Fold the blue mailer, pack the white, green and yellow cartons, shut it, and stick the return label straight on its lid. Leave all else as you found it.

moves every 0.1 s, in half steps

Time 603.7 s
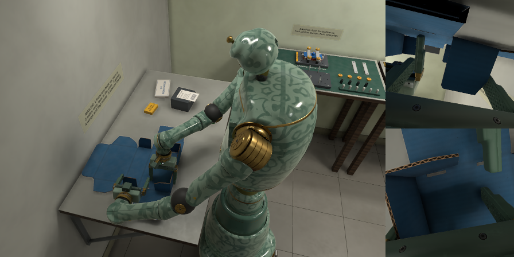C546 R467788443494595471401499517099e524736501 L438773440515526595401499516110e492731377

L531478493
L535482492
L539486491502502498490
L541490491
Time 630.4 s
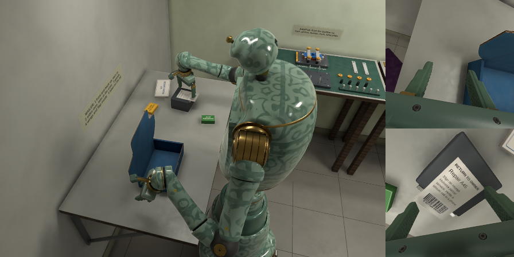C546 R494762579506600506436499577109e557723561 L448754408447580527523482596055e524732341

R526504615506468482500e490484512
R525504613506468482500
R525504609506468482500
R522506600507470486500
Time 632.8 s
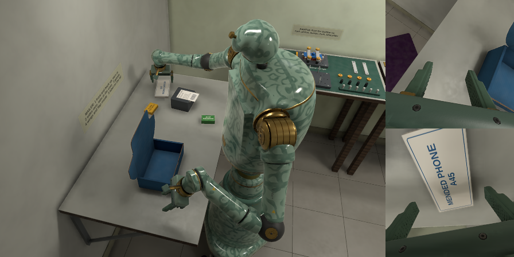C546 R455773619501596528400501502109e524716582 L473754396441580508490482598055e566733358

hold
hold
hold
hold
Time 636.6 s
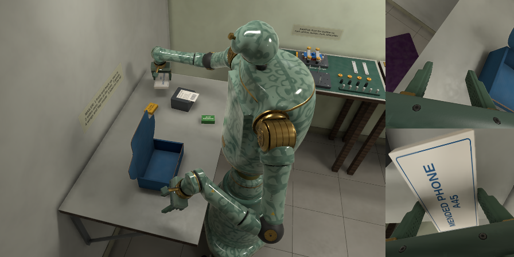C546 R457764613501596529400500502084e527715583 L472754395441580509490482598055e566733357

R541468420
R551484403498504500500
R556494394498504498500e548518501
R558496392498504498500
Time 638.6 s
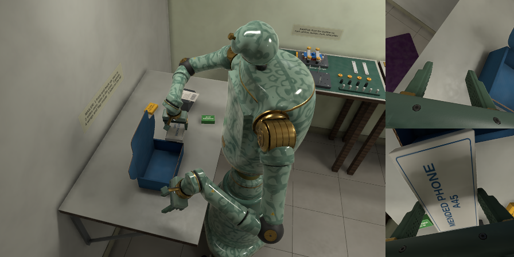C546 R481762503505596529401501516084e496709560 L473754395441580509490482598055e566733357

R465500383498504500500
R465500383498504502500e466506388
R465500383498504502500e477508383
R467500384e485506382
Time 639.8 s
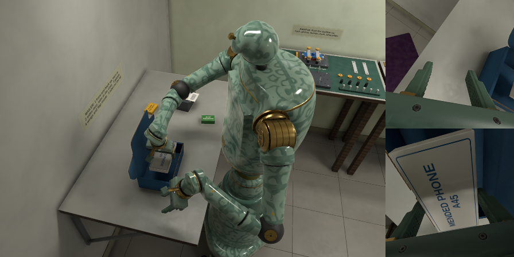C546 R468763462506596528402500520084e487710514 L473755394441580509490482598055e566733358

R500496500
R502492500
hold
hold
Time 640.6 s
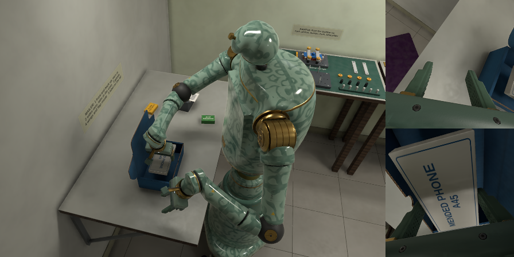C546 R467769462506596528402500521084e489712513 L473755394441580509490482598055e566733358

R494568501
R500570500
R502566500
R502552500
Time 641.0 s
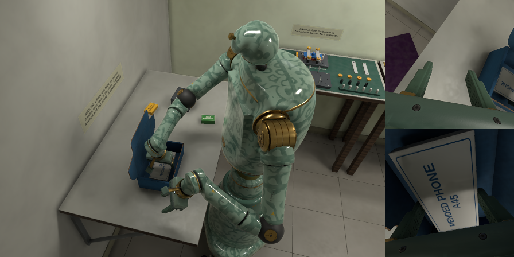C546 R466783462506596529402500520084e495719510 L473754394441580509490482598055e566733358

R500532500
R500516500
hold
hold
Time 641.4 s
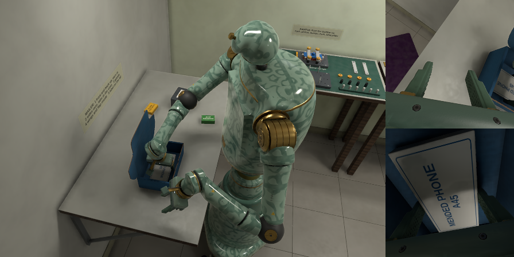C546 R466786462506596528402500520085e496720509 L473754395441580509490482598055e566733358

R502502500500500500514
hold
hold
hold
R500492500
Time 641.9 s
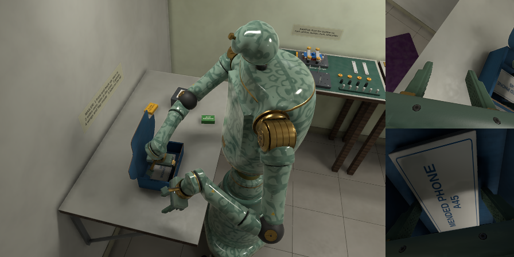C546 R466787462506596528402501520099e496720509 L473755394441580509490482598055e566733358

R500460500
R500426500
R500410504
R503412512500500500477
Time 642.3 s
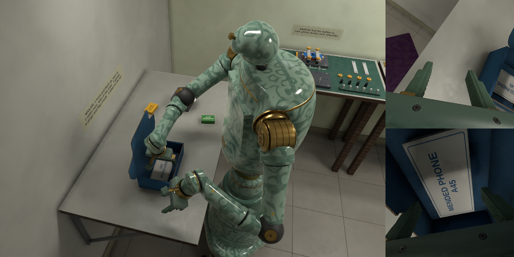C546 R466774462506596528402500520099e492717512 L473754395441580509490482598055e566733358

R510430535500502500500
R521450563498502500500e471466581
R530474590498502500500e484476607
R536488609498502500500e500488621
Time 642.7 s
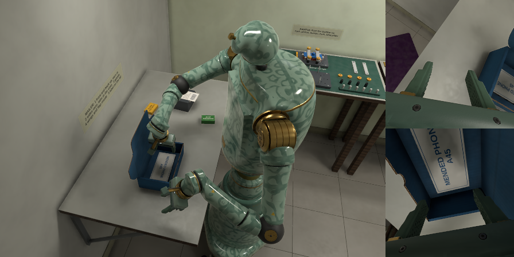C546 R470763474505596526402499521076e487710528 L473755394441580509490482598055e566733357

R539496615498504500500e516496623
R541496615498504498500e531496622
R541496617498504498500e543494622
R541496617496502500500e553492619
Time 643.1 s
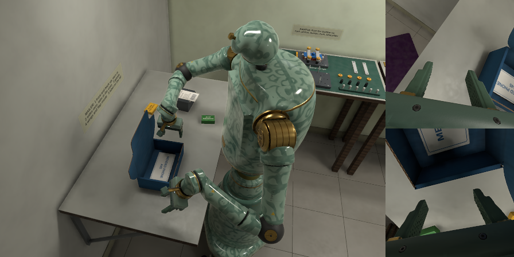C546 R477762494505597524403499523076e493710553 L473754394441580509490482598055e566733357

R541496615496502500500e561488616
R539496615498504500500e570482609
R535496615498504500500e579476602
R530498612498504500500
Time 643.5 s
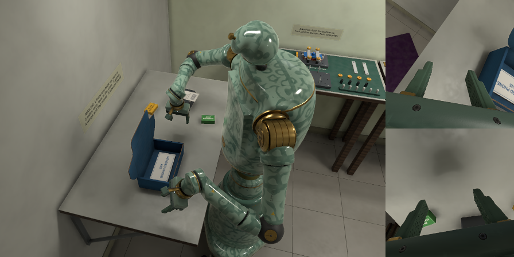C546 R485761518505598521403500525076e508706577 L473754395441580509490482598055e566733357

R516502606496504500500
R499504599496504502500e577462567
R478508590496504502500
R460512584494506501500
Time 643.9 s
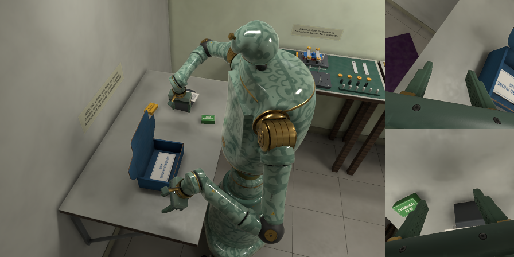C546 R487762541505598517404500528076e523698591 L473754395441580509490482598055e566733357

R441516576492506503500
R423520572492506503500
R410522564492506503500
R402524561491508505500
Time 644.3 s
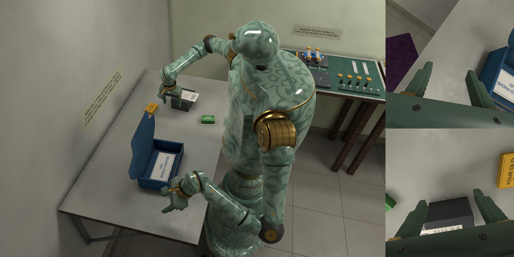C546 R472766557504599511405500532076e525696593 L473754395441580509490482598055e566733358

R401524561489508505500
R399524559489508505500
R401524559491508505500
R407522554491506505500
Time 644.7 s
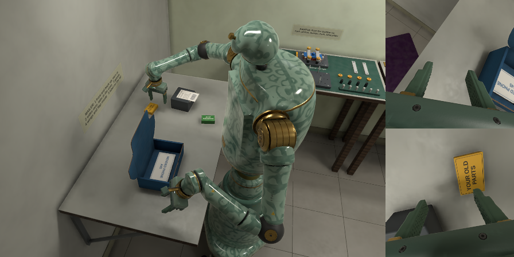C546 R451771570502600503407501538076e518702587 L473754395441580509490482598055e566733358

R440514533
hold
hold
hold
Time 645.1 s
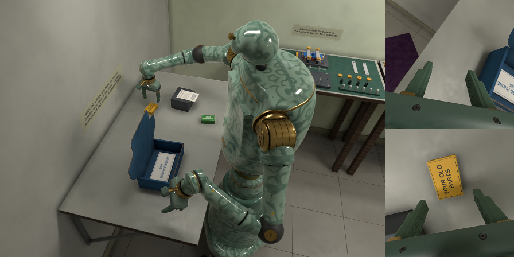C546 R444773574501600501408501539076e513704583 L473754395441580509490482598055e566733358

R494524485
R489548475
R491552475
R496540485500500500497
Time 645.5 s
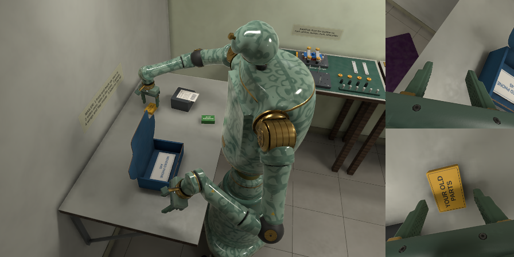C546 R442780571501600501408500539076e511708578 L473755394441580509490482598055e566733358

R499534492500500500496
R499532494
R498520496500500502497
R500506498
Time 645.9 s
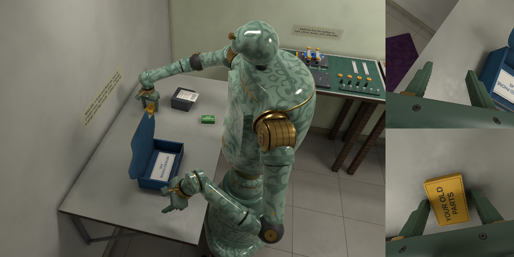C546 R441787570501600501408500539069e510711575 L473755395441580509490482598055e566733358

R502500500500500500497
hold
hold
hold
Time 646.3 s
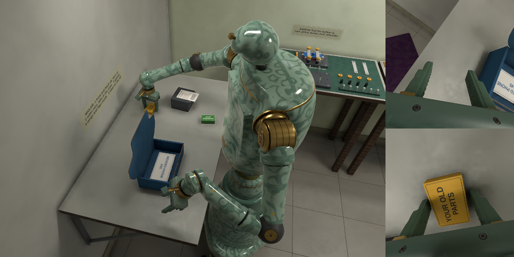C546 R442787570501600501408500539066e510711575 L473754395441580509490482598055e566733358

R500498500500500500497
R500498500500500500496
hold
R500500500500500500497
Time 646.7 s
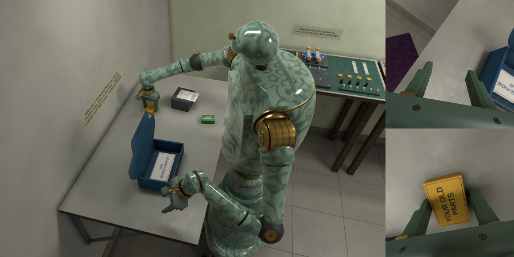C546 R441787570501600501408500539062e510711575 L473754395441580509490482598055e566733358

hold
R500498500500500500497
hold
R500498500500500500497
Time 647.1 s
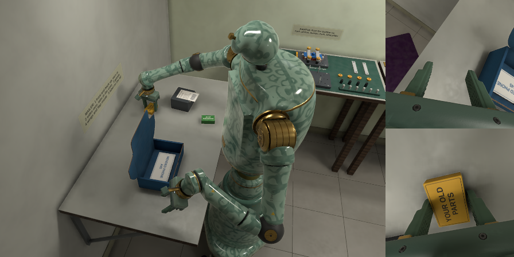C546 R441787570501600501408501539056e509711575 L473754395441580509490482598055e566733358

R502500500
R502500500500500500497
hold
hold
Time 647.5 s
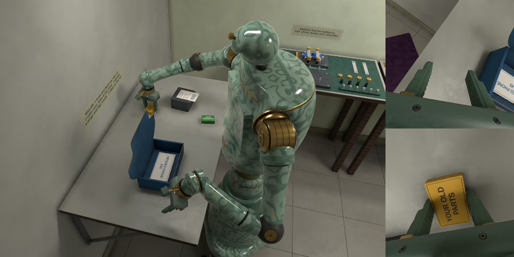C546 R441787570501600501408501539052e510711575 L473754395441580509490482598055e566733358

R502480498
R502444496
R517424488500498502500
R542430470500496500500
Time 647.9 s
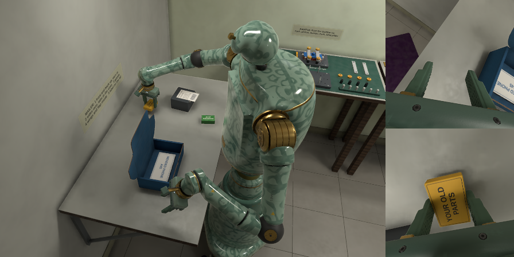C546 R442780569501600501408500539051e512707580 L473755395441580509490482598055e566733358

R566450453500494500500
R581464439500494500500
R592470432500494498500
R597472428498494498500
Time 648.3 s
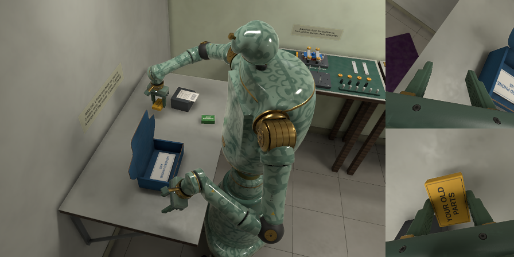C546 R458769557500600502406499535051e521701589 L473755395441580509490482598055e566733358

R597474428498492498500
R593474426498492498500
R583476423498494498500
R570480417498494498500
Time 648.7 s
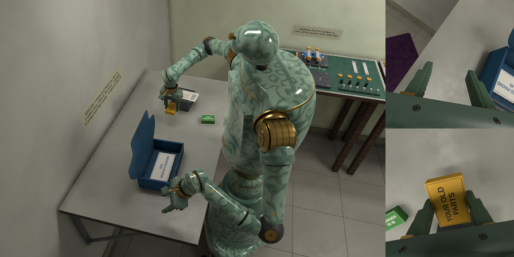C546 R475764543500600502405499530051e525698592 L473754395441580509490482598055e566733358

R552484411500494498500
R535486405500494498500
R517490399
R500496395498496500500
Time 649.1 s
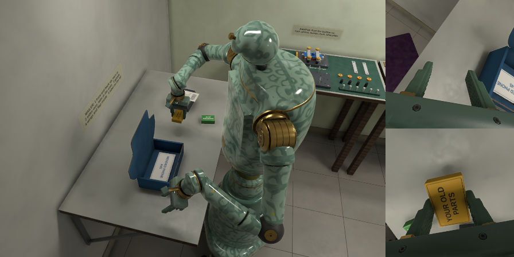C546 R484761525500600502404500527051e517705585 L473754395441580509490482598055e566733358

R484500390
R475500384500496500500
R469500382e431534394
R469500382e440528391
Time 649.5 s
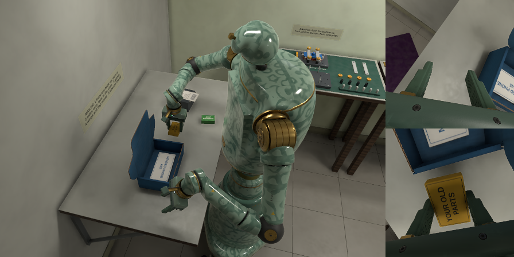C546 R479762499500600502403500524051e502713565 L473754395441580509490482598055e566733358

R469502384498498500500e450520392
R469502386498496500500e456512390
R469502384e465508385
R469502382498498500500e473504384
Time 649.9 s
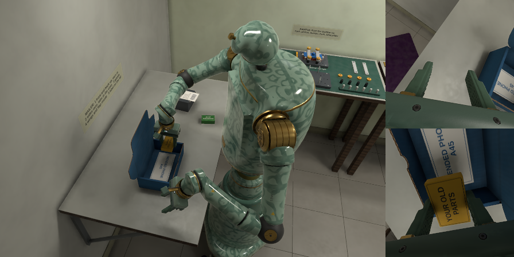C546 R472762474501600502403501522051e493716541 L473755395441580509490482598055e566733358

R469502384498498502500e483498383
R469502384498498502500e491494382
R476500411498498502500e498494407
R489500456
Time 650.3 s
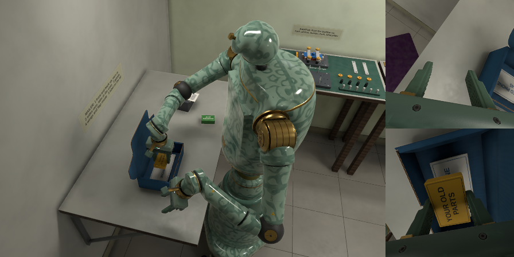C546 R466763452501600502402501521051e490715518 L473755394441580509490482598055e566733358

hold
hold
R500500502
R496516502
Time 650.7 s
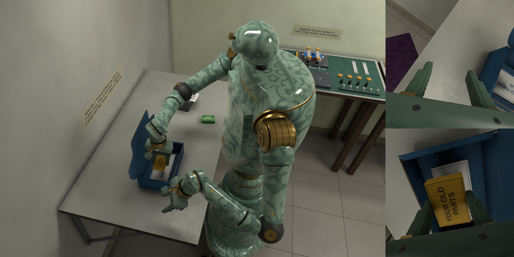C546 R466763450500600501402500521051e490715517 L473754395441580509490482598055e566733358

R489544505
R487570509
R493580505
R500572502
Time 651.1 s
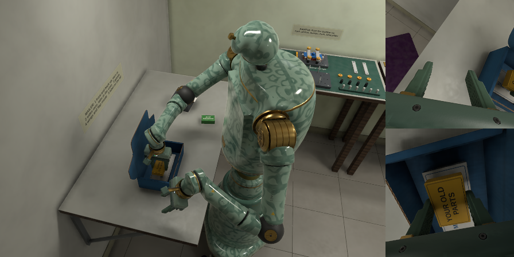C546 R464775452501600501402501521051e494720516 L473755395441580509490482598055e566733358

R502554500
R500532500
hold
hold
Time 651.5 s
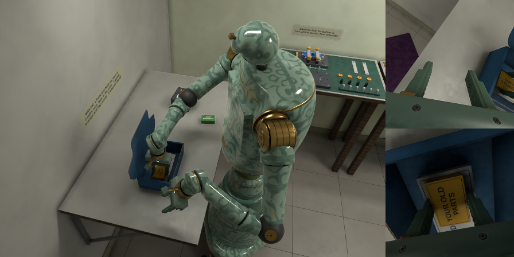C546 R464783451501600501402500521052e496722515 L473754395441580509490482598055e566733358

hold
R500504502500500500514
hold
hold
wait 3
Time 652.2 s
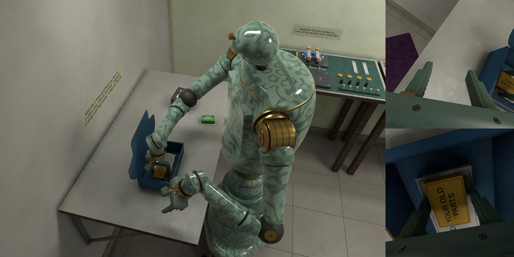C546 R464783452501600501402501521066e496722515 L473755394441580509490482598055e566733358

R500478500
R500442500
R502418498
R508412499
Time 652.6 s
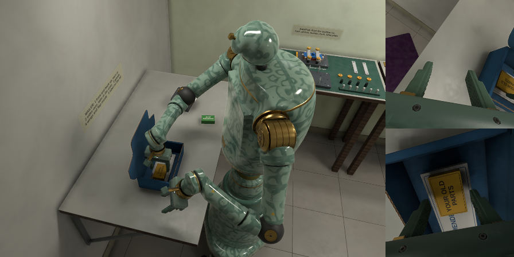C546 R464774451500600501402500521066e494719516 L473754395441580509490482598055e566733357

R529418493
R562432487
R568454488
R539478494
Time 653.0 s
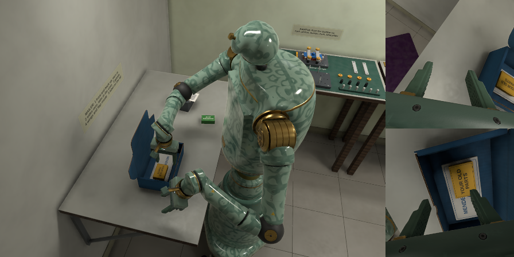C546 R473760449500600500402500521066e490715518 L473754394441580509490482598055e566733358

hold
hold
hold
B500503496
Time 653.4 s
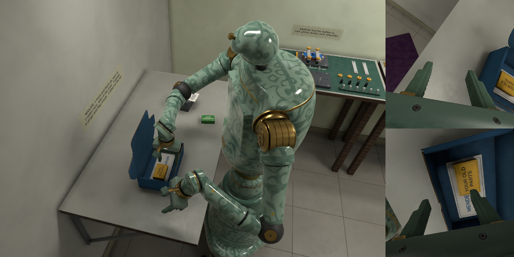C546 R475759449501600501402500521066e490714518 L473755395441580509490482598055e566733358

B500510483
B500521465
B501531449
R502500496 B501538439
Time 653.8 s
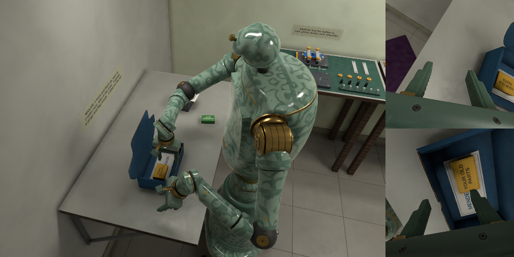C546 R474759451501600501404501529066e495714517 L467754396442580514499482598055e557733351

B502540434
B503540434
B503536442
B501528456
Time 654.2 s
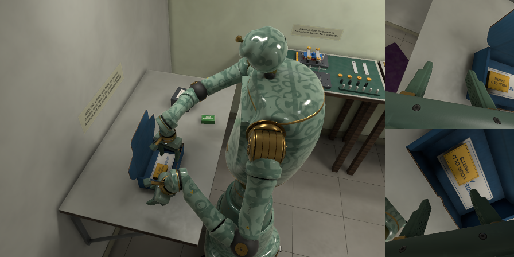C546 R476758455500600500410500545066e506714512 L460753402445580523515483597055e537732339

B500517473
hold
hold
hold
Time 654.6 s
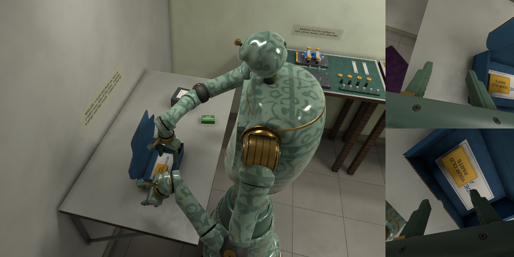C546 R475758454501600500414500551066e508714510 L455753403447580527521482596055e531732336

hold
hold
hold
hold
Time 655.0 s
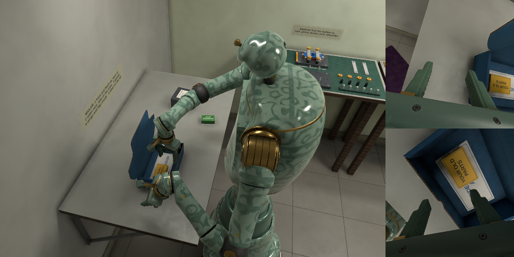C546 R474758453501600500414500550066e508714510 L455754402447580527521482596055e531732336

hold
hold
hold
R520510539500512500505 L497504496
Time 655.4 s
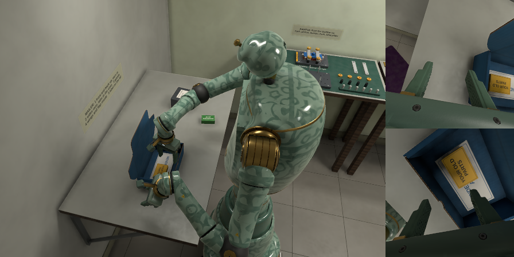C546 R474759453501600500414500550066e508714510 L455754402447580527521482596055e531732336

R543516579500526500500
R556520601500532500500 L498504498
R556520599500534498500e569512622
R557520596502534498500e580510618
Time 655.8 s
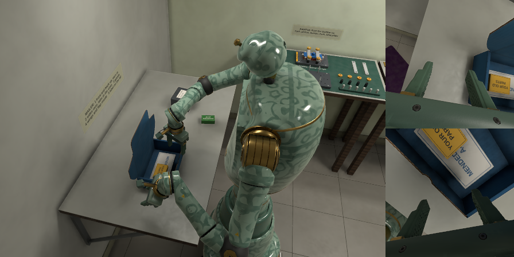C546 R485761471500600500426500567071e517716530 L455753402447580527521482596055e531732336

R556520599502532498500e588504614
R556520599502532498500e595498611
R556520599502532498500
R558518598502534498500
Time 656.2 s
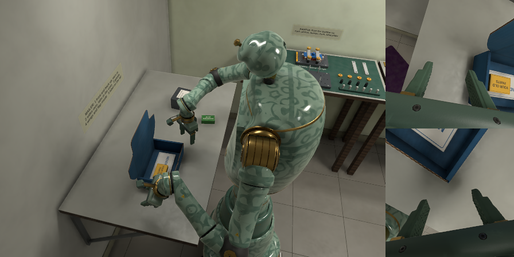C546 R497765492501600500443500582071e532716549 L455754402447580527521482596055e531732336

R555518597500532500500
R558518598500532500500
R556518599502532498500
R555518597502532498500
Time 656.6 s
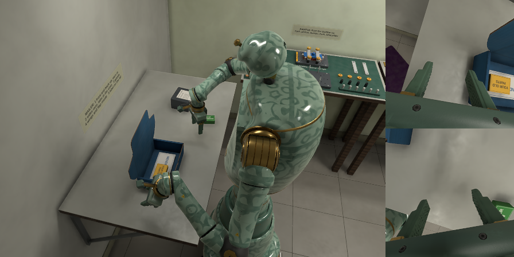C546 R510768513501600500464500593071e553710565 L455753402447580527521482596055e531732336

R555518595502532498500
R555518597500534500500
R555518597500534500500
R553518595502532500500
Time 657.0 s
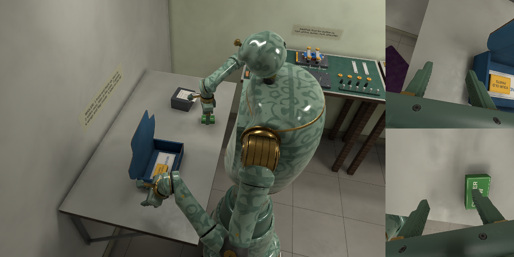C546 R522771534501600500487500599071e572696574 L455753402447580527521482596055e531732336

R549516588502530500500
R530510557
R510504520500506498500
R498502498500502498500
